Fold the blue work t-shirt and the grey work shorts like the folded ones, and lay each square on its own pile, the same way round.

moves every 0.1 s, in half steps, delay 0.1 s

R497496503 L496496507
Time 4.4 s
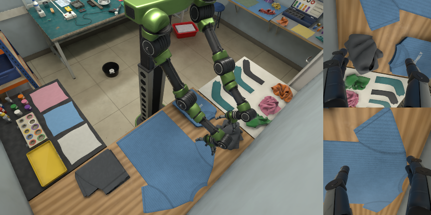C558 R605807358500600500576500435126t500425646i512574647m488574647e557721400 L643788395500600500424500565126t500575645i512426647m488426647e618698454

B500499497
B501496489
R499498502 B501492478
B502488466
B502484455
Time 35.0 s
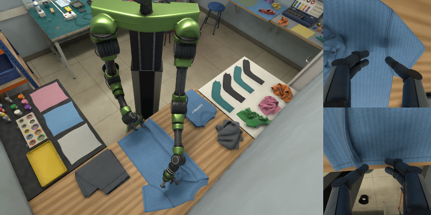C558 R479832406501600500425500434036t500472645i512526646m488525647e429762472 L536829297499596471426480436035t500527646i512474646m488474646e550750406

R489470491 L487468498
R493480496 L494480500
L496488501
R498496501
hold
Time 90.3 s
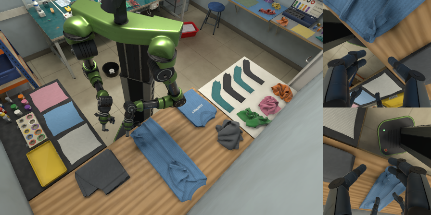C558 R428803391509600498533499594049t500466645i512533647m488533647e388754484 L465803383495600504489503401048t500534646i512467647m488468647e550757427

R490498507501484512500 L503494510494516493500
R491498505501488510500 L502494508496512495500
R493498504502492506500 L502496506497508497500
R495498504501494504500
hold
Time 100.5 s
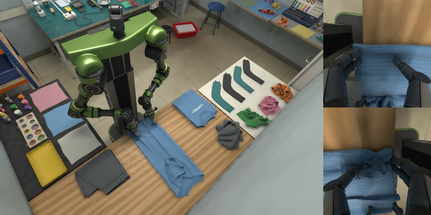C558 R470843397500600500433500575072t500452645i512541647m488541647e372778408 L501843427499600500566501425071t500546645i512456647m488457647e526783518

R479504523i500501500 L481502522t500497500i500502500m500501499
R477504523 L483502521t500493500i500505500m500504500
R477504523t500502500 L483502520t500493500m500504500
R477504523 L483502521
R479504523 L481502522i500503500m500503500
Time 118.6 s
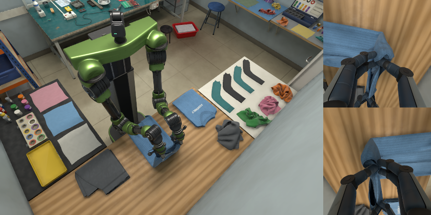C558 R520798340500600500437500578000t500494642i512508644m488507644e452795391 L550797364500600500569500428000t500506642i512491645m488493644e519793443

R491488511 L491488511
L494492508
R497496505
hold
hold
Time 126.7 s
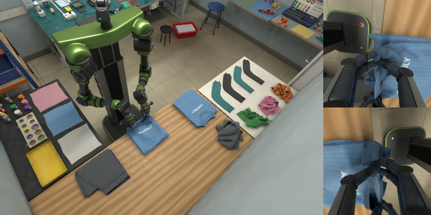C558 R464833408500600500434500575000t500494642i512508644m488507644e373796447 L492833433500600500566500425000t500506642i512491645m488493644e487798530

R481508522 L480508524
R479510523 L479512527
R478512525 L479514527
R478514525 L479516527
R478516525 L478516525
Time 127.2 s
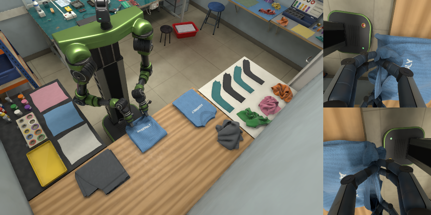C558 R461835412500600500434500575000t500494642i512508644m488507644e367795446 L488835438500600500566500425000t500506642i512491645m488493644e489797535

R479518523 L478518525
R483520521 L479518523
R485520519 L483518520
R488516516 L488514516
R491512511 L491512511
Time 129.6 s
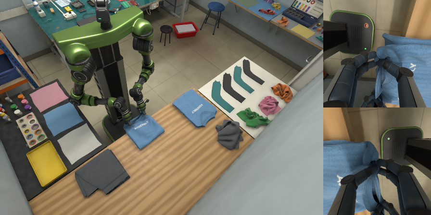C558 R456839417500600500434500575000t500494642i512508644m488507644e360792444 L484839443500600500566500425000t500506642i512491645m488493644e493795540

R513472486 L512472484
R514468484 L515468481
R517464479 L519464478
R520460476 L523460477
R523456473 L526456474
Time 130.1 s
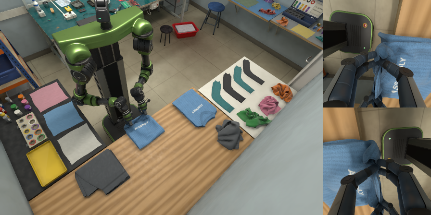C558 R459833414500600500434500575000t500494642i512508644m488507644e365794446 L487833440500600500566500425000t500506642i512491645m488493644e490797536

R525454472498502501500 L527454470500498500500
R529450469500504500500 L530448466
R530446466 L531444462500496500500
R531442462500506500500 L533440462
R533440462 L534438459500496500500
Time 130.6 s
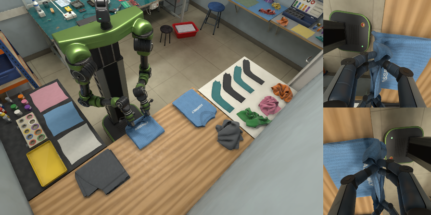C558 R465822407500600500435500576000t500494642i512508644m488507644e376797446 L493822433500600500567500426000t500506642i512491645m488493644e486799527

R533438462498506501500 L536436459
R533438462498506501500 L538436458499496498500
R533440462500506500500 L538438458
R534444459500506500500 L537440456
R536448459 L537444456500496500500
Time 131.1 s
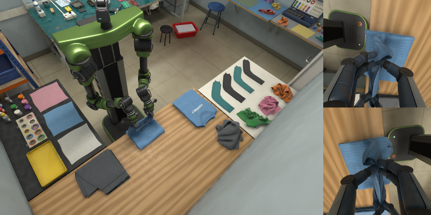C558 R472810398500600500439500579000t500494642i512508644m488507644e393801441 L501809423500600499569500428000t500506642i512491645m488493644e485801510

R536450459498504501500 L539448455
R536452459500504500500 L539454455500496500500
R536456459500506500500 L539458455
R537460456500506500500 L541462453500496500500
R539466454498506501500 L543468452
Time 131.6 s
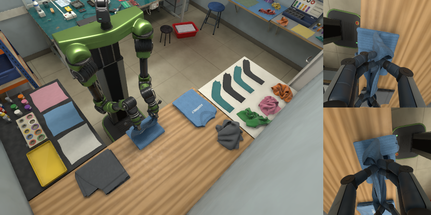C558 R480800389500600500442500581000t500494642i512508644m488507644e410800433 L509799413500600500571500429000t500506642i512491645m488493644e487800492

R541470453 L544472450500496500500
R542474451500504500500 L543474448499496498500
R544476450499504498500 L545476448499496498500
R545476446499506498500 L547476445499496498500
R547476445 L549478445500496500500
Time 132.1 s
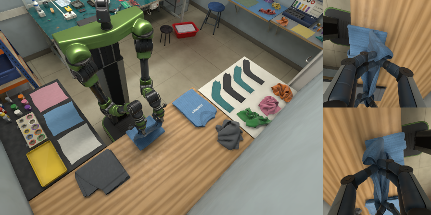C558 R489794378500600500444500583000t500494642i512508644m488507644e423797425 L518793401500600500573500431000t500506642i512491645m488493644e491796477

R546478443500504500500 L550480442500496500500
R548480443500504500500 L550482442498496501500
R550484442498504501500 L550484442498496499500
R550486442498504499500 L550486442498496499500
R550488442498504499500 L550490442499496498500
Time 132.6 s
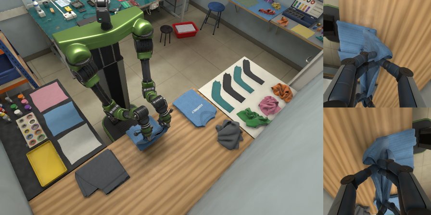C558 R499790365499600500447499585000t500494642i512508644m488507644e435792416 L529790388500600500575500433000t500506642i512491645m488493644e497790465

R548492443499504498500 L551494444499496498500
R548494443499504498500 L551496444498496499500
R549498445498504499500 L551498444
R549498445497502497500 L551500444497498497500
R549502445497502497500 L548502443497498497500
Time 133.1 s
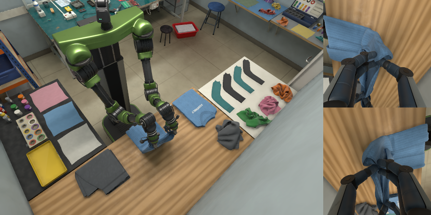C558 R510789352500600500450500586000t500494642i512508644m488507644e443785408 L540789375500600500576500435000t500506642i512491645m488493644e503783455

R548504443497502497500 L549504445
R547506445497502497500 L547506445495498497500
R545506446495502497500 L547508447
R542508451497502497500 L544508450495498497500
R541510453497502497500 L541508453
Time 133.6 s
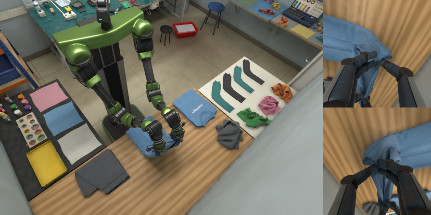C558 R521791340501600498451502587000t500494642i512508644m488507644e450778401 L551791363502600498577498436000t500506642i512491645m488493644e508775448

R536510459497502497500 L536510459
R533508462 L533510462498498499500
R528508467 L530508466
R525508470498502499500 L527508470497498497500
R522508475 L522508475
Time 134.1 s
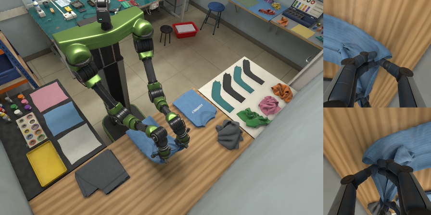C558 R528793331502600497451504587000t500494642i512508644m488507644e454772397 L558793354502600497578497437000t500506642i512491645m488493644e512768442

R519508478 L519506480
R516506483 L516504483
R513504486 L513502488
R508502491499500498500 L508502491
R505500495 L505502496
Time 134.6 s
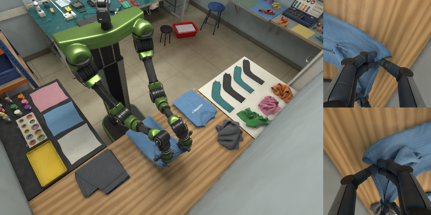C558 R532795326502600496452504588000t500494642i512508644m488507644e457768394 L562794349503600496578495438000t500506642i512491645m488493644e514764439

hold
hold
hold
hold
hold
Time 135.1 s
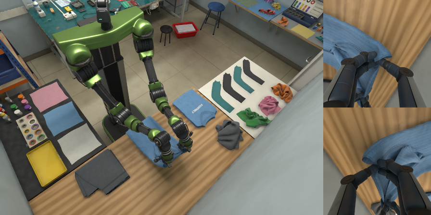C558 R533795325503600496452505588000t500494642i512508644m488507644e457767393 L563795348503600496578495438000t500506642i512491645m488493644e514763439

R499496502 L499496502
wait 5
R499498498498500499500 L502498499498500499500
R505498495495500495500 L505498495495498495500
R511498487491502492500 L511498488491498492500
R516498483488502489500 L516500483489498491500
R519500478488502487500 L521500477487498489500
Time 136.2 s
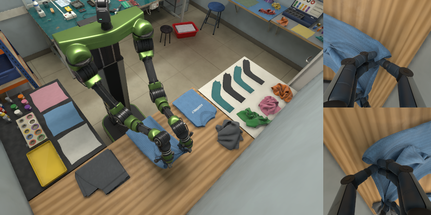C558 R534795324506600493453509588000t500494642i512508644m488507644e457767394 L564795347506600493578491439000t500506642i512491645m488493644e514763439

R522500475486502487500 L523500477486496487500
R522500475486502487500 L522500475486496487500
R521500477486502487500 L521498477486496487500
R516500483488500489500 L515500481488498489500i500515493
R511498487491500492500 L511498488490498493500
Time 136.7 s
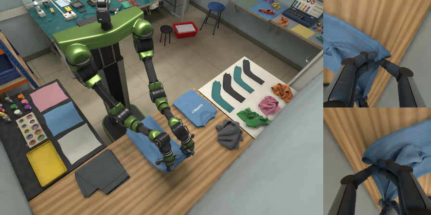C558 R539795318515598484455521587000t500494642i512508644m488507644e457768394 L569795341514598484579479442000t500506642i512491645m488493644e514763439

R506498492495500495500 L507498494
hold
hold
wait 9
R497496503 L497498505
R495496505 L495498505
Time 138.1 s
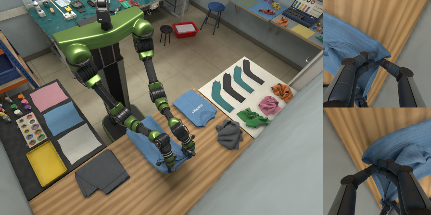C558 R540796316517597481456525586000t500494642i512508644m488507644e456768394 L570795339517597480578475443000t500506642i512491645m488493644e514763439

R493496510 L493496510
R489494513501500502500 L487494514502500499500
R485492519 L485492519
R481490522502500501500 L480490524502502501500
R477490527502500501500 L477488527
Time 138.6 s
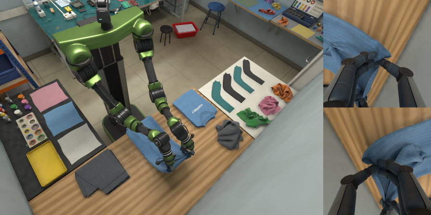C558 R539795318517597481456525586000t500494642i512508644m488507644e456770395 L569795341517597481578475443000t500506642i512491645m488493644e513765440

R473488530502500501500i500487494 L472488533502502501500
R469486536503500503500 L469486538502502501500
R467482538503498503500 L466482541503502503500
R464480541503498503500 L463480544503502503500
R461480545503498503500 L461478546505502503500
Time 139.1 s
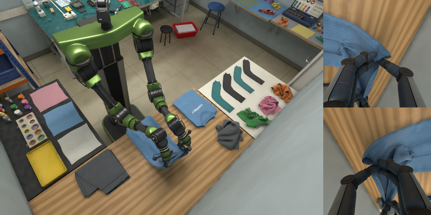C558 R533793325515597483455522586000t500494642i512508644m488507644e452774398 L563792348515597482578477442000t500506642i512491645m488493644e510771444

R459480547504500505500 L460478549505500503500
R459478547504500505500 L460476549505500503500
R461476546504500505500 L460476549505502505500
R461476546505498503500 L459476547
R461476546505498503500 L459474547505502503500
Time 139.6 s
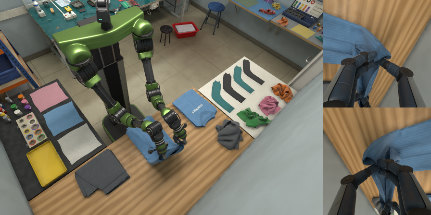C558 R525788334513598485454519587000t500494642i512508644m488507644e449779402 L555788358513598485578480440000t500506642i512491645m488493644e507777449

R461474546503498503500 L459474547505502503500
R461472546503500503500 L459470547
R459470547503500503500 L460470549503502503500
R461468546503500503500 L462466548503502503500
R461468546503498503500 L461466546
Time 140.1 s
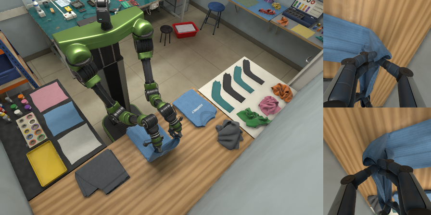C558 R517783344511599487453517587000t500494642i512508644m488507644e446783406 L547782368511599487577483438000t500506642i512491645m488493644e504780453

R461468546 L461466546502504501500
R461470546503498503500 L461468545502504501500
R463474544 L463472546
R465478543 L463476544504502501500
R464482541501498502500 L463480544502502501500
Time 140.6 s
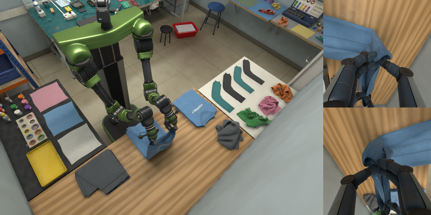C558 R509777354510599489452514586000t500494642i512508644m488507644e444785409 L539775378510599488576485436000t500506642i512491645m488493644e501783455

R466484541 L464482541502502501500
R465488539 L464486541
R467490538501498502500 L466490541502502499500
R467498538501496502500 L465498539
R469506536 L467506538502504501500
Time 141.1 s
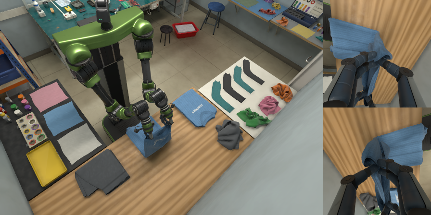C558 R502774362509599489451514586000t500494642i512508644m488507644e441787412 L531772387510599489575486435000t500506642i512491645m488493644e498785458

R471518535 L469518536
R472526533502498501500 L471526535
R473532535503498503500 L471534535502502501500
R470532534503496503500 L469534536502502501500
R471534535 L469536536503504503500
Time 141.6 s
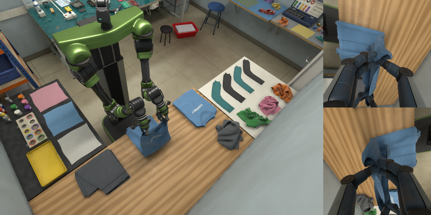C558 R496778370509599490449513585000t500494642i512508644m488507644e435792417 L525776394509599490574487434000t500506642i512491645m488493644e495790465

R471536535503496503500 L469538538
R469538536503496503500 L469540538503504503500
R469540536503496503500 L469542538
R469542536502496501500 L469542536502504501500
R471542535502496501500 L469544536502502501500
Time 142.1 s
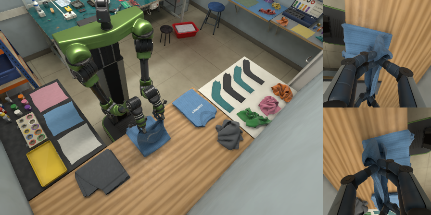C558 R490786377507599492446510584000t500494642i512508644m488507644e426796424 L518785402507599492572490431000t500506642i512491645m488493644e491795475

R471544535502496501500 L469546538502502501500
R469544536501496504500 L469548538503502503500
R469546538501496504500 L469548538503504503500
R469546538501496504500 L467548538
R469546538502496501500 L467548538502504501500
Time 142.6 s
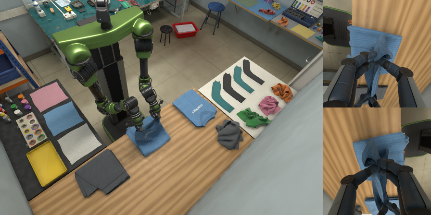C558 R484795384505600494443508582000t500494642i512508644m488507644e414800431 L512795410505600494571492430000t500506642i512491645m488493644e488799488

R469546536502496501500 L467548538502504501500
R469546536502496501500 L469546538
R471546535502496501500 L469546536502502501500
R471544535502496501500 L469546538503502503500
R471544535502496501500 L469546536
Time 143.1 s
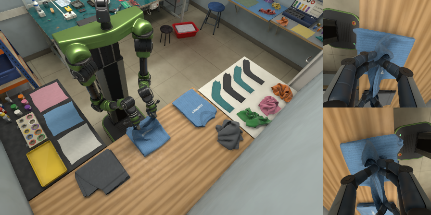C558 R477806392504600496441506580000t500494642i512508644m488507644e401801438 L505805418504600495569494428000t500506642i512491645m488493644e485801503

R469544536502496501500 L469546538503502503500
R469544536502496501500 L469546536502502501500
R469544536502496501500 L469546538502502501500
R469544536503496503500 L469546536501502502500
R469544536502496501500 L469546536501502502500
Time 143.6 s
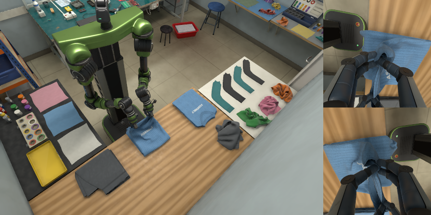C558 R471815400503600497438504579000t500494642i512508644m488507644e387800443 L499815425503600497568496427000t500506642i512491645m488493644e485801516

R469544536501496502500 L469544536502502501500
R471544535501496502500 L471542535502502501500
R472542533501496502500 L473540535502502501500
R475538530502496501500 L475538530
R477534527502496501500 L477534527501502502500
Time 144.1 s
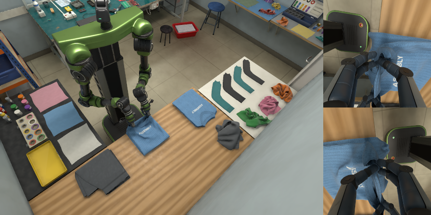C558 R465825407501600498436502577000t500494642i512508644m488507644e375797445 L493825433502600499567498426000t500506642i512491645m488493644e487799527

R481528522502496501500 L480530524
R483524520 L483524520501502502500
R486520516 L486520516
R487516514500498500500 L489516513
R492512509 L493512510501500502500
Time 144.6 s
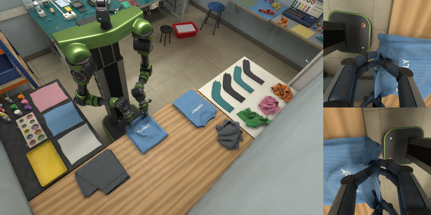C558 R461831412500600500434500575000t500494642i512508644m488507644e368795446 L489831438501600499566499425000t500506642i512491645m488493644e489797534

R495506505 L493508506
R497504503
hold
hold
hold
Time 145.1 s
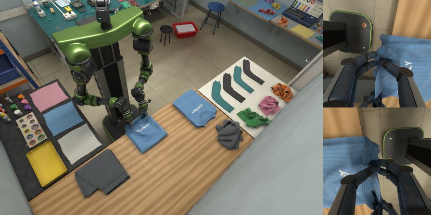C558 R460833413500600500434500575000t500494642i512508644m488507644e366794446 L487833439500600499566500425000t500506642i512491645m488493644e489797535

hold
hold
hold
R500500500 L500500500
hold
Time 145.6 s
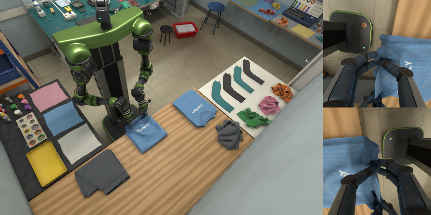C558 R460833413500600500434500575000t500494642i512508644m488507644e366794446 L487833439500600499566500425000t500506642i512491645m488493644e489797535

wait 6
R499502502 L499502502
R497504505 L497506505
R492512509 L492512509
R489518512 L489516512
R487522514 L487522514
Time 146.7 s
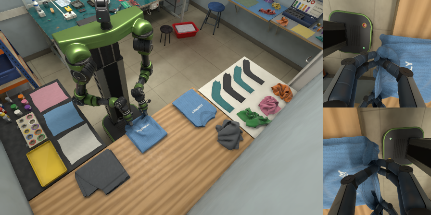C558 R459834413500600500434500575000t500494642i512508644m488507644e365794446 L487834439500600499566500425000t500506642i512491645m488493644e490797536

R487524514 L489524513
R489526512 L491528513
R491528511 L492528509
R492528509 L492528509
R494528508 L493526506
